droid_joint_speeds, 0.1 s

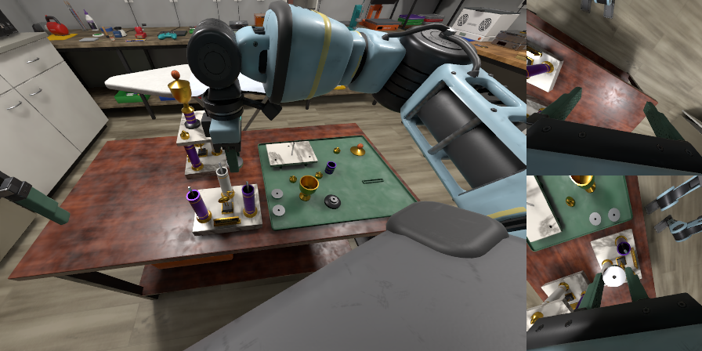R joints 134 28 -89 100 100 -94 4, 501 -102 221, 1 -1 -100, -93 38 -1, 38. L joints 129 53 -78 110 -80 105 -121, 477 265 246, 0 0 -100, 0 100 0, 110. Torso joints 328. Base. Head -26 49. Camera 209 -34 505, 59 -28 -76, -44 -90 0

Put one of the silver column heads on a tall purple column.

[0.07, -0.68, 0.12, -0.58, 0.07, -0.12, 0.13, 0.69, 0.00, 0.00, 0.00, 0.00, 0.00, 0.00, 0.00, 0.00, 0.000, 0.000, 0.000, 0.00, 0.00, 0.00]
